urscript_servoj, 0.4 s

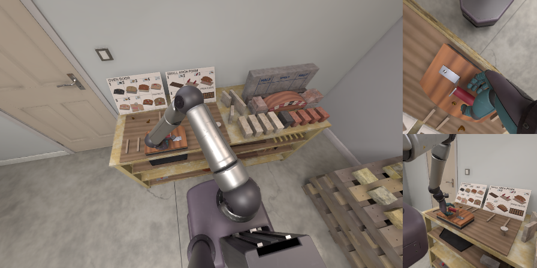R joints -20 65 30 91 -89 42 -73, 547 288 893, 89 -4 -46, -46 -5 -89, 43, tips 15 18 124, 21 75 125, 4 76 125, -13 76 122, -28 78 109. Torso joints 807. Base. Camera 13 141 1680, 55 -11 -83, -20 -98 0
servoj([-0.3520, 1.1429, 0.5194, 1.5835, -1.5555, 0.7255, -1.2717])
rq_move(142)
set_thumb([0.015, 0.018, 0.124])
set_index([0.021, 0.075, 0.125])
set_middle([0.004, 0.076, 0.125])
set_ring([-0.013, 0.076, 0.122])
set_little([-0.028, 0.078, 0.109])
set_torso([0.807])
set_base([0.000, 0.000, 0.0000])

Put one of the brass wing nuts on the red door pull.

servoj([-0.2817, 1.0975, 0.6333, 1.6162, -1.3742, 0.7898, -1.4525])
